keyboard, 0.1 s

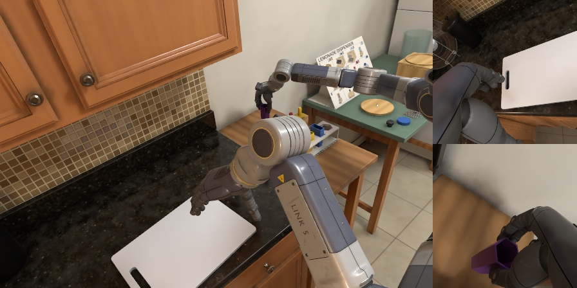R 120 671 1141, 0 100 0, -52 0 86, 34, tips 15 20 124, 23 69 125, 6 69 125, -10 40 61, -21 39 55. L -42 459 397, 0 100 0, 91 0 -42, 96, tips 15 12 123, 21 -106 124, 4 -106 125, -13 -107 122, -28 -104 102. Base. Camera 795, -9 59 80, 99 15 0

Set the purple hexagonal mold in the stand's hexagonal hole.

R> d13 r17 s7 q1 x15 ring 0 1 -1 little -1 0 -1
